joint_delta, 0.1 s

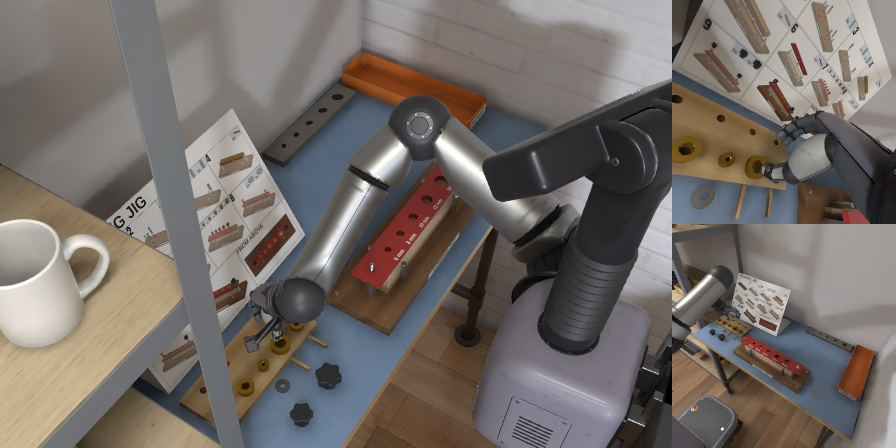R joints 118 12 45 109 72 66 -51, 490 -24 90, 0 0 -100, 87 -50 0, 36, tips 13 14 105, 20 64 106, 5 63 105, -8 34 55. Torso joints 809. Base. Camera 65 543 1113, 31 -59 -74, -88 -47 0

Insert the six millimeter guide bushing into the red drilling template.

R435413523410562564589496t500503500i500498500m500498500r500500501
